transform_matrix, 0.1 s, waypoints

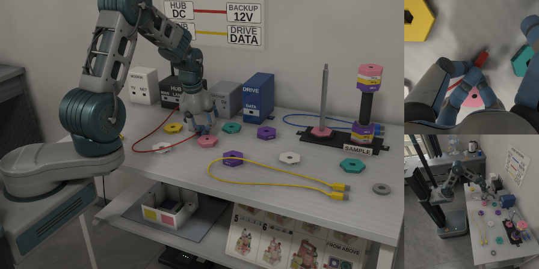R 568 -161 819, 16 0 -99, 0 -100 0, 0, tips 0 -7 157, 99 0 151, 0 10 157, 8 0 141. Base. Camera -444 -808 1442, 75 48 -47, 50 -86 -7
matrix: 0.986 0.002 0.164 0.568 0.003 -1.000 -0.003 -0.161 0.164 0.003 -0.986 0.819; gripper: 0.000; thumb: 0.000 -0.007 0.157; index: 0.099 0.000 0.151; middle: 0.000 0.010 0.157; ring: 0.008 0.000 0.141
base: 0.000 0.000 0.000

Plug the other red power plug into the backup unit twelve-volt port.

matrix: 0.987 0.002 0.164 0.568 0.003 -1.000 -0.003 -0.161 0.164 0.003 -0.987 0.819; thumb: 0.000 0.014 0.143; index: 0.104 0.000 0.148; middle: 0.000 -0.008 0.146; ring: -0.001 0.000 0.150
